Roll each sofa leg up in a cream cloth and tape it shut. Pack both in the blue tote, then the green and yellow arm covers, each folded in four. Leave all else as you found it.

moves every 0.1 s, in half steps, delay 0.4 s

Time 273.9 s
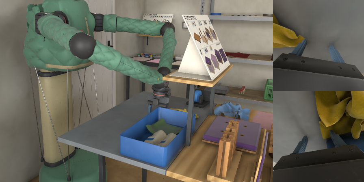C516 R529644600491599490588503452076e438533545 L542644656498600502447497585076e555527765

R476498512 L488502518
R468498516 L484502526e500502504
R464498518500500502500 L480502528502502500500
R460498517e496502498 L478502528
R458498515 L474502530
R452498515 L472502532
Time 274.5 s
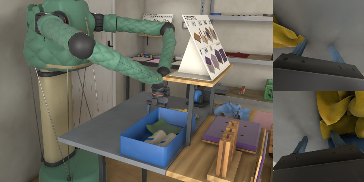C516 R527644601491599490588503452076e436533544 L541644657498600502447497585076e555527766

R450498515 L470502530502502502500
R448498515502500498500 L466500528
R446500511504500498500 L462502528502502500500
R446498509506500498500e468504484 L460502525502502500500
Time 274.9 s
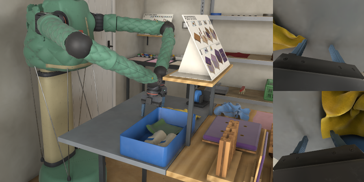C516 R519644604490599490588503452076e433532542 L537644663499600502448497585076e555526770

R444498509506500498500e464502482 L460500521
R444498507506500498500e464506484 L458502519502502502500
R446500503506500498500e462506484 L458502515
R446500501506500498500 L458502513502502500500
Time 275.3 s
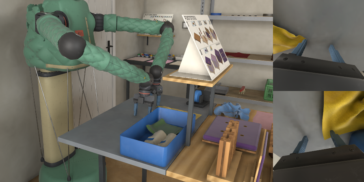C516 R509644607492599491588503452076e426533538 L531644667498600502449497586076e555526774

R448498501504500498500 L458502511
R450498499504500498500 L460502507502502502500
R452500497504500498500 L460502505
R458500495504500498500 L464502504
